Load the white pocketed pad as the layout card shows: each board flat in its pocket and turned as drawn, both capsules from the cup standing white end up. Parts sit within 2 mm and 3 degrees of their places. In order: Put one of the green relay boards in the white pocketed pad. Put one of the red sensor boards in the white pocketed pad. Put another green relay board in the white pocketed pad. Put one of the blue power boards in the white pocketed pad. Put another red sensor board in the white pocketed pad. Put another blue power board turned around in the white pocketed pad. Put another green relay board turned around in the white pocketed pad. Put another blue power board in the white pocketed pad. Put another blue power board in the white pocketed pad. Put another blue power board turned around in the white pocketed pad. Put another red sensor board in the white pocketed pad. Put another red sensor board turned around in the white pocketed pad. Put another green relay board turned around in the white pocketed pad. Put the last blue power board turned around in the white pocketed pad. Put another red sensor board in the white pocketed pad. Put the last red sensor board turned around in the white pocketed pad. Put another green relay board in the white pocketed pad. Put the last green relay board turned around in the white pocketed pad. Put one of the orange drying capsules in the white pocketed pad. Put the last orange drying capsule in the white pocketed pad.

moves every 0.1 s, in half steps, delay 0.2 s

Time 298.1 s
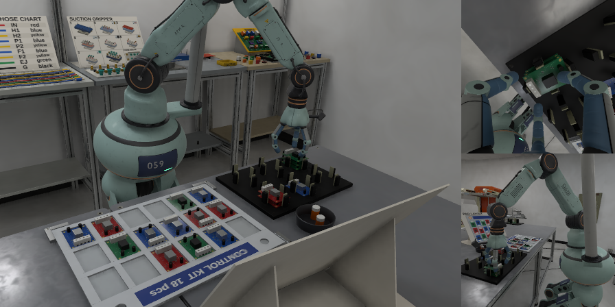C525 R558626533500600500461500408073t500456646i538522647m461522647e497501534

hold
Rt500505500i496498500m504497500
hold
Rt500505500i496498500m505497500
Rt500505500i496497500m505497500
Rt500505500i496497500m505497500
Rt500505500i499500500m505497500
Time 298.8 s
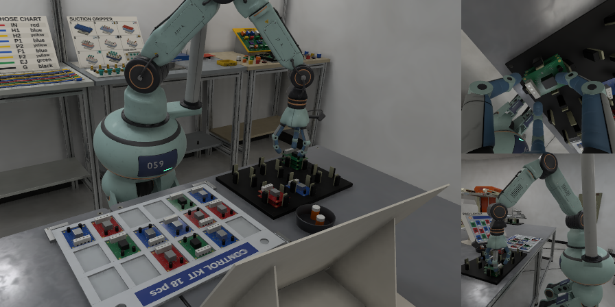C525 R558626533500600500461500408061t500463647i534520647m467519647e497501534

Rt500505500i500501500m505497500
Rt500505500m505497500
Rt500505500m505497500
Rt500505500m505497500
Rt500505500i500499500m505497500
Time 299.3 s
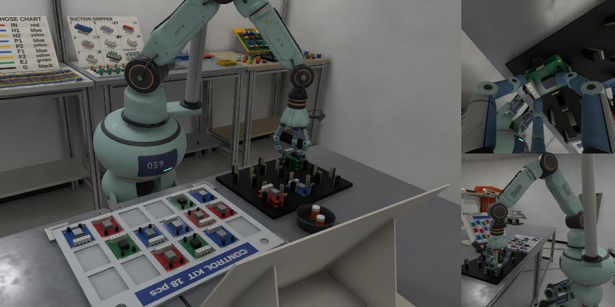C525 R558626533500600500461500408051t500470647i535520647m474515647e497501534

Rt500501499i498498499m502499499
Rt500501499i496497499m503498498
hold
Ri497499500
R500498500t500502499
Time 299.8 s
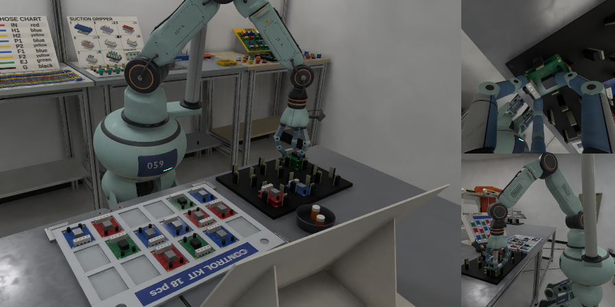C525 R558626533500600500461500408048t500471646i534520647m476514646e497501534

R500488500
R500474500
R500470500
R500476500
R500486500
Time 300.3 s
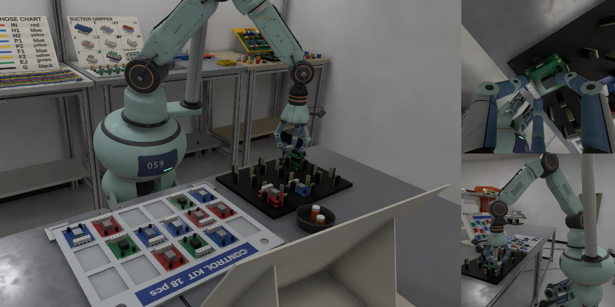C525 R558621533500600500461500408048t500471646i534520647m476514646e495499534

R500494500
hold
hold
R497500495500494500500
R494498484500482500500
R486496461500460500500
